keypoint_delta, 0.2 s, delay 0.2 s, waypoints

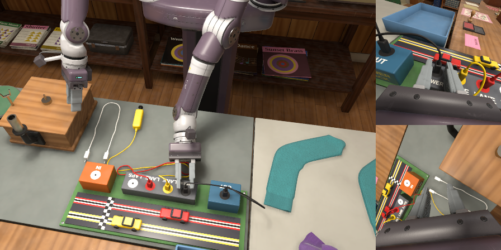R -344 687 640, -20 92 -33, -52 19 83, 37. L -10 820 438, 1 37 -93, -100 0 -1, 28. Base. Camera 891, 0 78 63, 100 0 0

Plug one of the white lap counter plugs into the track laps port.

R512528492494498499543511512 L516471534498503501498503501 B500500500
